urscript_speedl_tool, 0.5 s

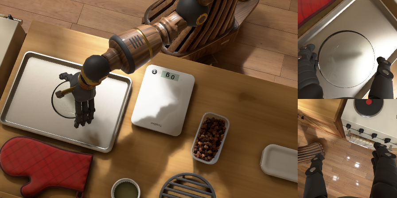R -542 1219 953, 7 90 -43, -99 0 -15, 126, tips 0 -75 145, 23 74 147, 0 74 147, -23 74 147. L -257 1376 424, -44 89 -13, -43 -8 90, 126, tips 0 86 138, 23 -85 140, 0 -85 140, -23 -85 140. Camera 1424, -1 96 30, 100 1 0

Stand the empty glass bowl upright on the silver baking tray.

speedl(in_tool([0.000, 0.000, 0.000, 0.00, 0.00, 0.00]), a=5) # right
rq_move(0) # right
set_thumb([0.000, 0.000, 0.000]) # right
set_index([0.000, 0.000, 0.000]) # right
set_middle([0.000, 0.000, 0.000]) # right
set_ring([0.000, 0.000, 0.000]) # right
speedl(in_tool([-0.005, -0.001, -0.119, 0.00, 0.00, 0.00]), a=5) # left
rq_move(0) # left
set_thumb([0.000, 0.000, 0.000]) # left
set_index([0.000, 0.000, 0.000]) # left
set_middle([0.000, 0.000, 0.000]) # left
set_ring([0.000, 0.000, 0.000]) # left
